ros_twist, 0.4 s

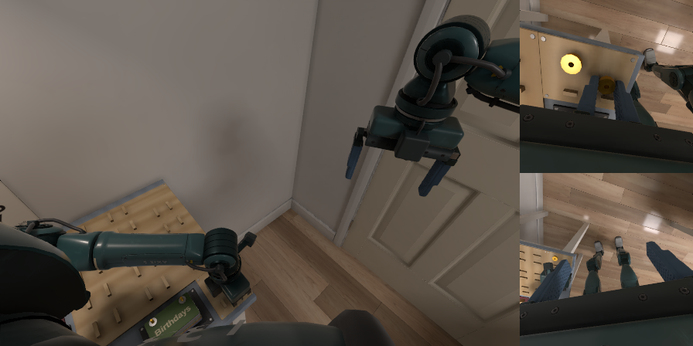R 464 -74 336, 0 0 -100, 0 -100 0, 110. L 299 176 15, 0 0 -100, -49 -87 0, 23. Base. Head 20 43. Camera 107 29 629, 69 25 -68, 34 -94 0

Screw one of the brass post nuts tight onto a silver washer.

right_twist: {linear: {x: 0.000, y: 0.000, z: 0.000}, angular: {x: 0.00, y: 0.00, z: 0.00}}
right_gripper: {position: 0.110}
left_twist: {linear: {x: -0.007, y: 0.008, z: 0.078}, angular: {x: 0.00, y: 0.00, z: 0.00}}
left_gripper: {position: 0.000}
cmd_vel: {linear: {x: 0.000, y: 0.000}, angular: {z: 0.000}}
head: {pan: 0.00, tilt: 0.00}
